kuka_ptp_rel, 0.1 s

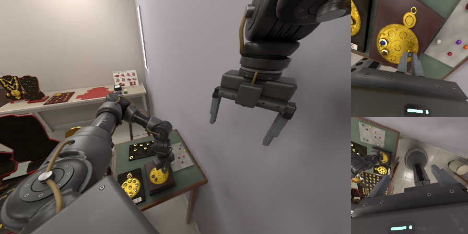R joints 158 -10 -117 90 -39 66 -154, 380 75 538, 0 0 -100, 0 -100 0, 110. L joints 87 54 -116 122 -66 -17 48, 387 350 75, 0 0 -100, 96 -28 0, 13. Torso joints 881. Base. Camera 119 56 716, 65 52 -56, 62 -78 0

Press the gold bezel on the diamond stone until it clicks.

L: PTP_REL {A1 -0.50, A2 -0.08, A3 -0.03, A4 -0.45, A5 0.37, A6 -0.27, A7 -0.41}
